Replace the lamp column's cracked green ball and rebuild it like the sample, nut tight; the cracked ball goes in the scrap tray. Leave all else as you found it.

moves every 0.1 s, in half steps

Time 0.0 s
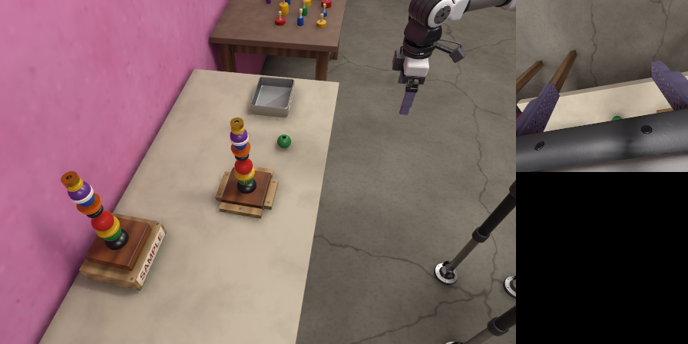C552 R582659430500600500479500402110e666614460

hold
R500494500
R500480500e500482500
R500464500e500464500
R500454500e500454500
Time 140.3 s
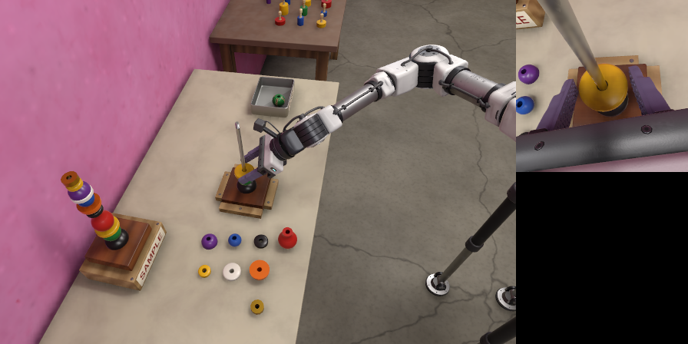C552 R476696405424565504505500600069e599649447

R500500500
hold
hold
hold
R518492500
R538486499
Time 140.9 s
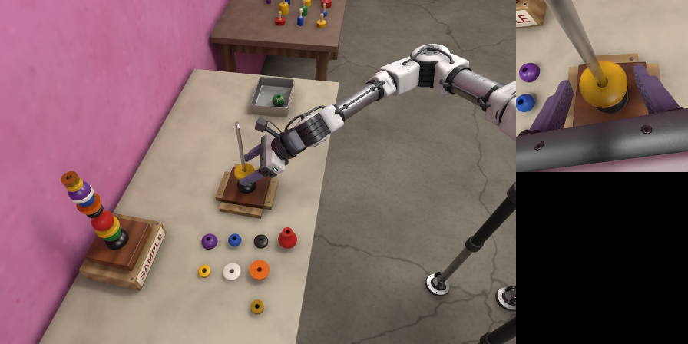C552 R479695404424565504505500600073e600648447

R555480498
R561480494501500498493
R558484486501498498500
R554492476500494500500
R560500456500488500500
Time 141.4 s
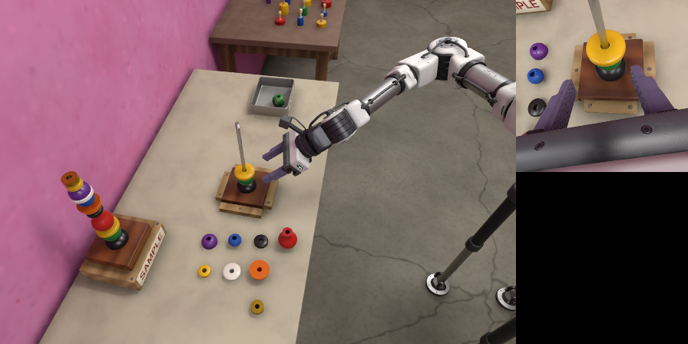C552 R493691400424565502502500600066e611646451

R570508439500484500500
R576512424500484500500
R574518418498484499500
R571520415498482499500
R567524413500482500500e508534493
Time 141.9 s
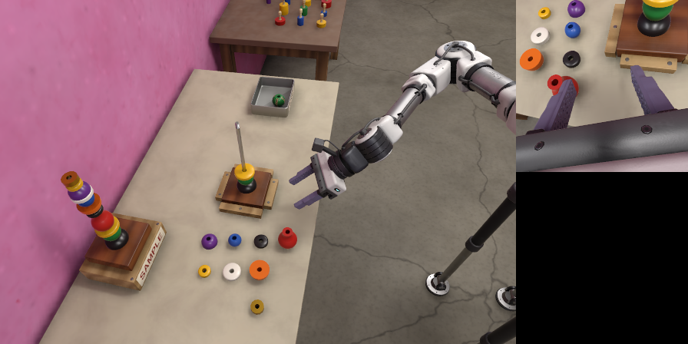C552 R512695380424565490487500599066e618650452

R559526417500484500500e497540487
R546528425500486500500
R526528444500490500500
R508524461500492500500
R499514484
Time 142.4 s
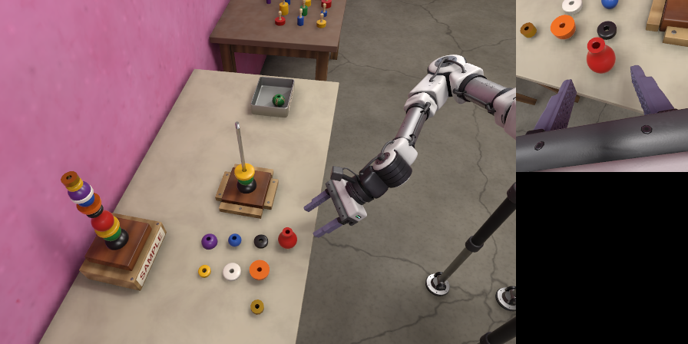C552 R520701365425564483477500597066e616659449

hold
hold
R486512497
R470526492
R455540487
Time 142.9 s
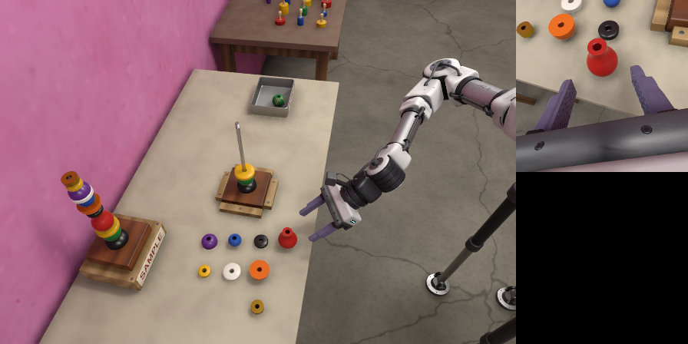C552 R516705364426564482477500597066e613660448

R446544487
R448544488e461530476
R454540489e469528478
R464530491e476520481
R476520495e484512488
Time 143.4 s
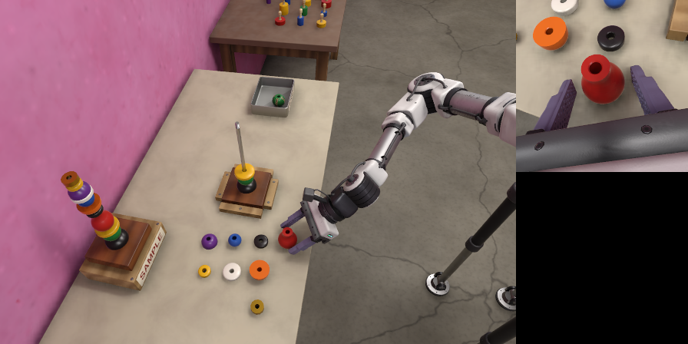C552 R504715361426565483477500597066e604667442

R487510498e492506494
Re496502498
hold
R500500500500500500474
hold
hold
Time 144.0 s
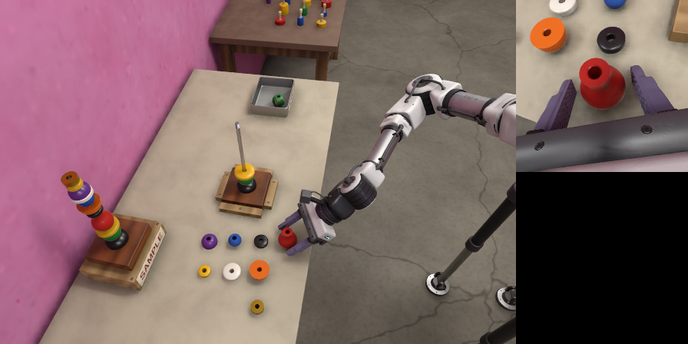C552 R503716361426564482477500597062e603668442

hold
hold
hold
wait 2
R502480501
R500458500
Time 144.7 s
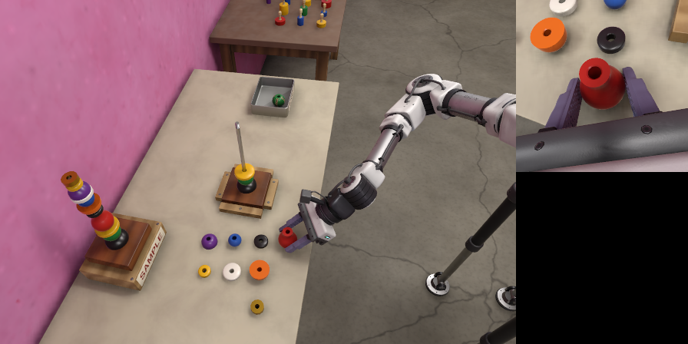C552 R503715361426564483477500597048e603667442

R497430505500502500500e488464510
R493412510500506500500e486456511
R489400517500510500500e481446511
R484398523500510500500e481440511
R480398531500510500500e488438514
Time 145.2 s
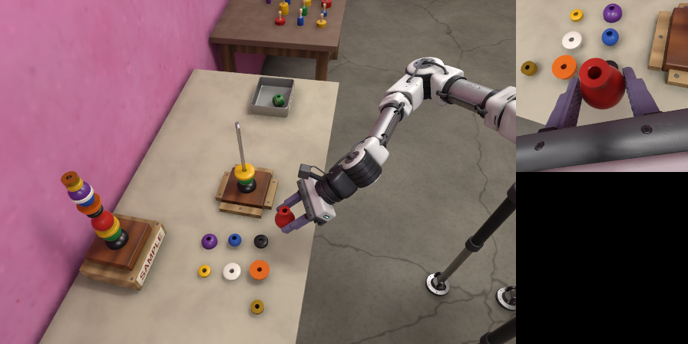C552 R501692364425565487483500599048e599655445

R474400539500510500500e490438511
R471404546500510500500
R468410551500510500500
R465412557500510500500
R462416559500510500500
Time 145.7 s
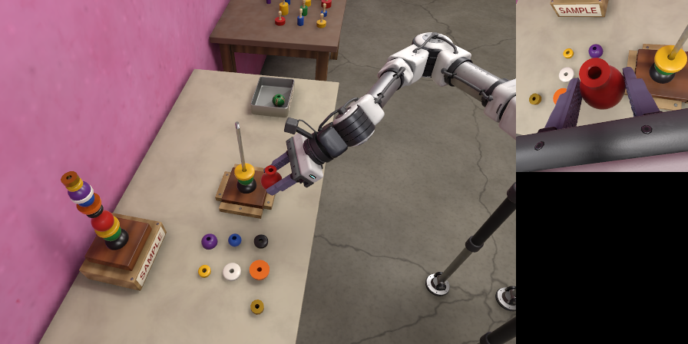C552 R494668377424565494492500600048e598639448

R458420562500510500500
R457424566499510502500
R455426569499510502500
R456432572502510501500
R457446568502508501500
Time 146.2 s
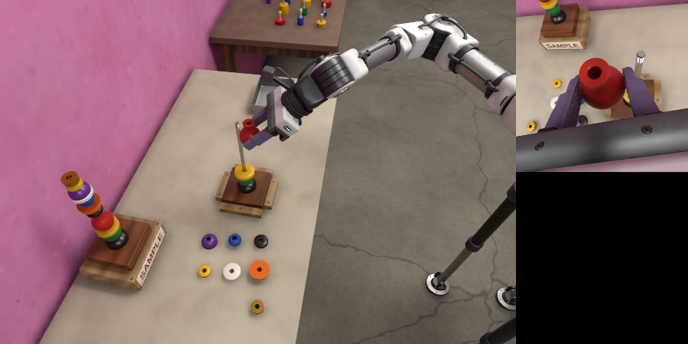C552 R482648394424565500501500600048e598628448

R460462563500508500500
R470482548499506502500
R480498531
R490506515502502501500
hold
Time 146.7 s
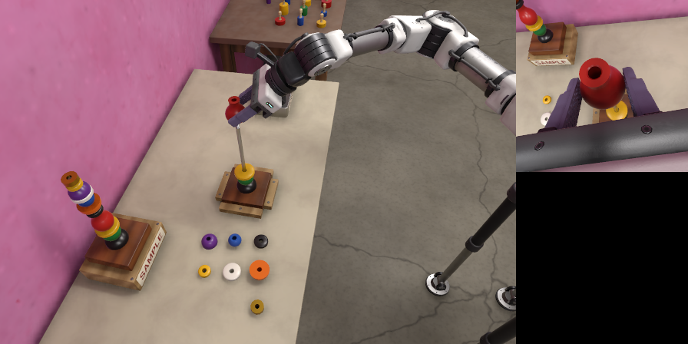C552 R476644405424565504505500600048e597626447

hold
hold
R501508498
R501516498
R500520500
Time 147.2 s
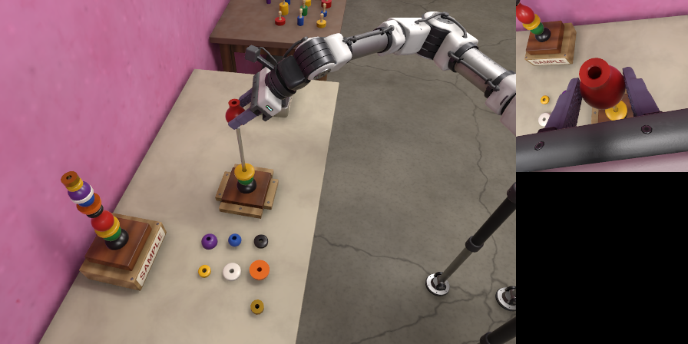C552 R476646405424565504505499600048e597627447

R500522500
R500536500
R500556500
R500578500
R500592500e506546501
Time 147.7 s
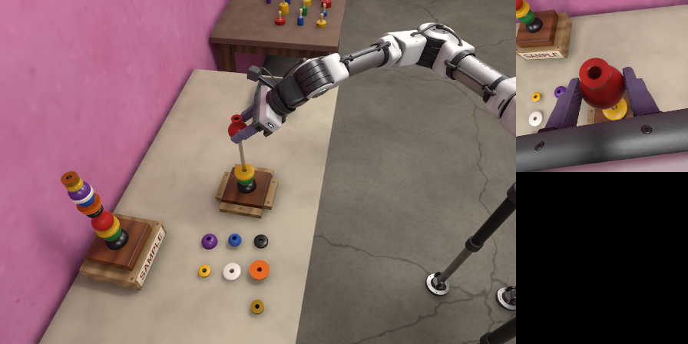C552 R476660405424565504505500600048e597634448

R500598500
R500598500
R500596500
R500590500
R500572500
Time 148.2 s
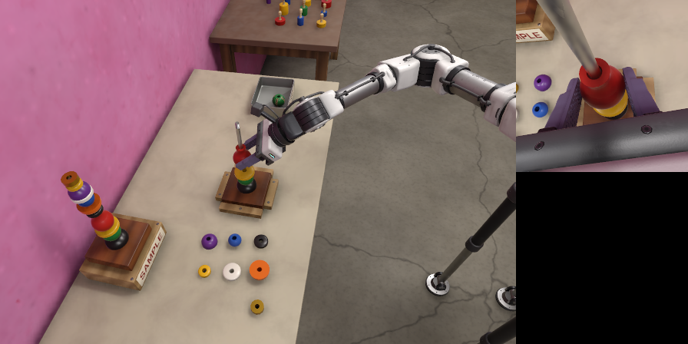C552 R476685404424565504505499600048e599648447

R500550500
R502532501
R502522501
hold
hold
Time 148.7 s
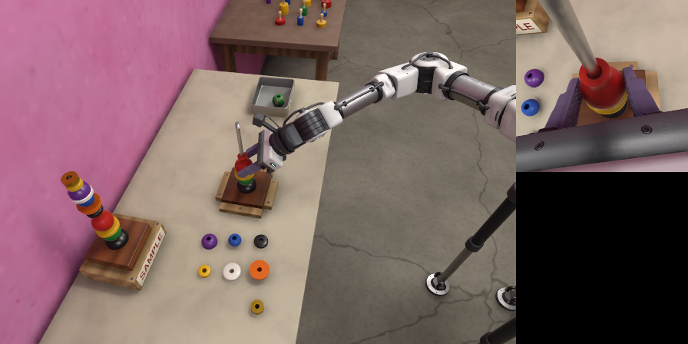C552 R476691404424564504505499600048e600653446

R500502500
R500502500498500499514
hold
hold
hold
R500498500501500498504
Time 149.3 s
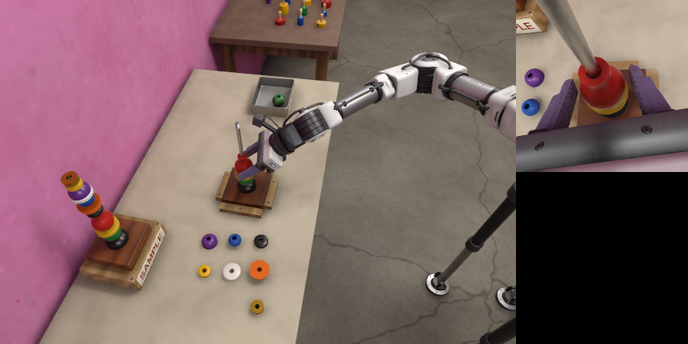C552 R476692404424565503505500600066e600653446

hold
hold
hold
R516494499
R536486500
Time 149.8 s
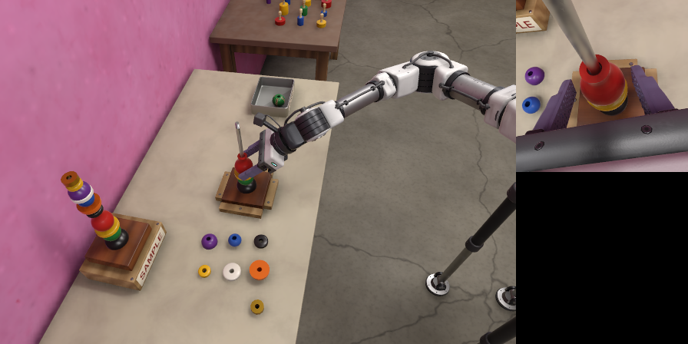C552 R478691404424565504505500600066e600652446

R550482498
R554482495500500500488
R546490489500498500500
R535500479500496500500
R531516455500492500500
